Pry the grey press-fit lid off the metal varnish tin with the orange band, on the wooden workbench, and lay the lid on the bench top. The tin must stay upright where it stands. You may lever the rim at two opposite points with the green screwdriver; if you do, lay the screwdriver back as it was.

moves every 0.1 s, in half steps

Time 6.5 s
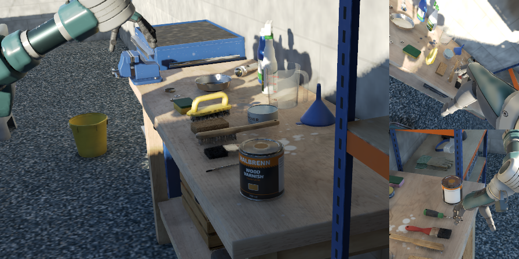C520 R451573629500600500597500526096t515488623i521606624m504606625r487607622l472604602e451532543

R498500502
Rt500499499i500502499
Rt500492497i500509496m500505498r500503499
Rt498485492i500516491m500513492r500510495l499505497
Rt499480487i500522485m500519487r500516490l499511492
Rt500483487i500515488m500518486r500517488l498518484
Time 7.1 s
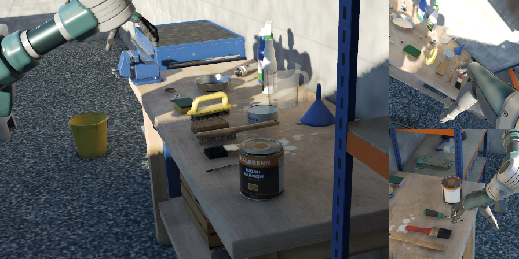C520 R451573629500600500597500526096t514474617i521619618m504618619r487615617l471609599e451532543

Rt500490491i500511489m500513490l499514487
Rt501495495r500507493
Rr500506495l499504495
Rt501499498r500504496l499503496
R505500491500502500500
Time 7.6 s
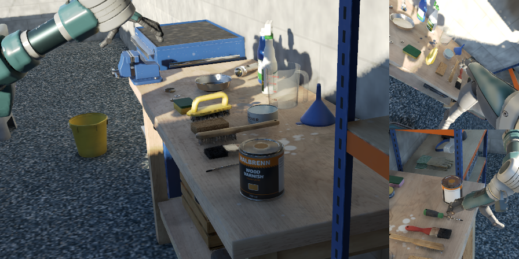C520 R451573629500600500597500526096t515464607i521630607m504630609r487630605l470623586e451532542

R519504474500504500500
R536508456500508500500
R550510442500510498500
R559512431500510498500
R564514424498512500500
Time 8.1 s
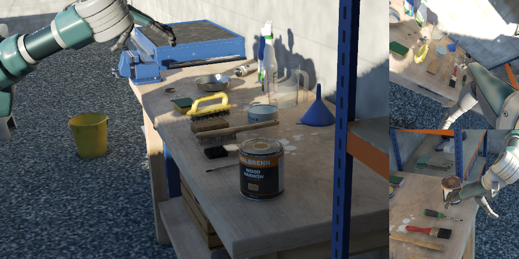C520 R462575617500600501598500519096t515464606i521630607m504630609r487631604l470623586e451537529

R566518422498514500500
R566520422500514500500
R566520422500514498500
R566522422498512498500
R566524422498512500500
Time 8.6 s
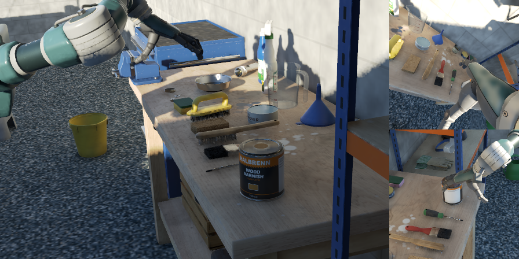C520 R481581595500600500600500507096t515464606i521630607m504630609r487631604l470623586e448545511

R566526422500514500500
R566526424500514498500
R566528424498514498500e479522457
R566528424498514498500e479518461
R566532424500514498500
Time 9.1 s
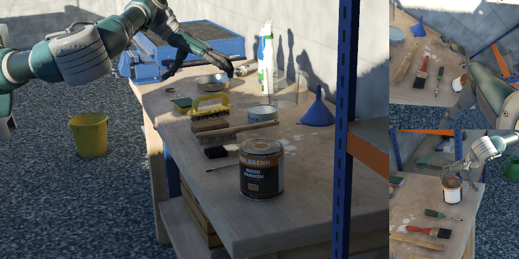C520 R500588574501600500600499494096t515464606i521630607m504630609r487631604l470623586e442551499

R566534424500514498500
R564538424500512498500
R562540425500512498500
R562542427498514498500
R561544429498514500500
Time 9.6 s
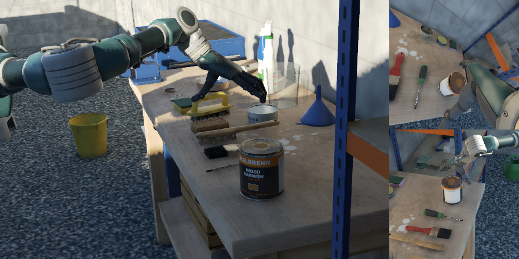C520 R518599554501600500598499483096t515464606i521630607m504630609r487631604l470623586e439557493

R561550429500514500500
R555550436500512498500
R543548447498510498500
R531540462498508498500
R521532477500508498500
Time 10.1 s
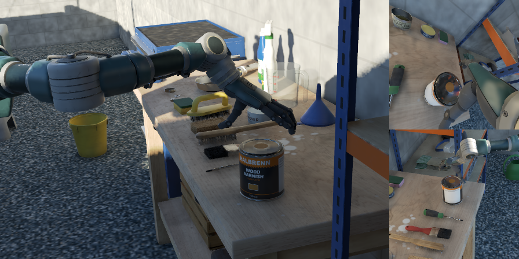C520 R532612538501600499596499473096t515464606i521630607m504630609r487631604l470623586e440563493

R510520487
hold
hold
hold
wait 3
R496496503
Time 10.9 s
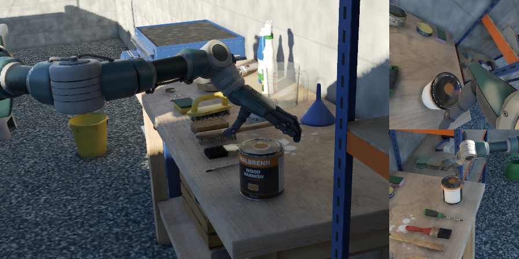C520 R534615536501600500596499471096t515464606i521630607m504630609r487631604l470623586e441564494

hold
hold
hold
R499506504t500503503i500496503m500496503r500497503l501496504
R501514504t500509508i500490508m500490508r500491508l502491509
R501518504t500512510i500488510m500487510r500488510l502488511
